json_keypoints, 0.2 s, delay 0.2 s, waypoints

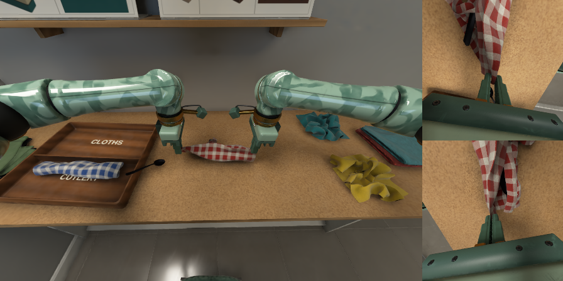R 506 -145 906, 1 2 -100, 100 0 1, 2. L 506 110 907, 0 1 -100, -100 -1 0, 10. Base. Head 0 46. Camera 194 0 1267, 70 0 -72, 0 -100 0
{"right": {"points": [505.4, -147.3, 1025.7, 495.0, -145.5, 905.6, 517.1, -145.5, 905.7]}, "left": {"points": [506.6, 108.8, 1026.6, 491.3, 109.9, 906.7, 521.4, 110.1, 906.6]}, "base": [0.0, 0.0, 0.000], "head": [0.001, 0.799]}

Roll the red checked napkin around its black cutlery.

{"right": {"points": [474.7, -147.1, 1020.7, 464.5, -145.4, 900.5, 487.6, -145.6, 900.8]}, "left": {"points": [475.5, 110.0, 1021.6, 462.2, 109.9, 901.6, 490.4, 110.0, 901.7]}, "base": [0.1, -0.1, 0.000]}
